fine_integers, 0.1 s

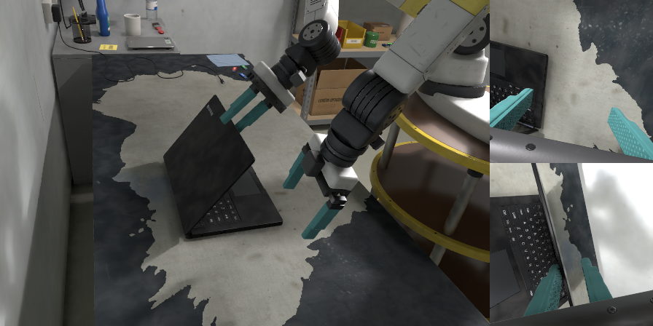R 731 -82 899, 71 0 -70, 70 0 71, 31. L 661 166 840, 21 -24 -95, 5 97 -23, 110. Camera 989 710 1323, -30 -79 -54, -95 30 9
73142,-8222,89913,17555,17531,7382,3077,66129,16574,83995,328,29086,-3533,11000

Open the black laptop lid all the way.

77665,-8291,92523,17605,17595,7294,3016,66129,16564,83998,334,29086,-3531,11000
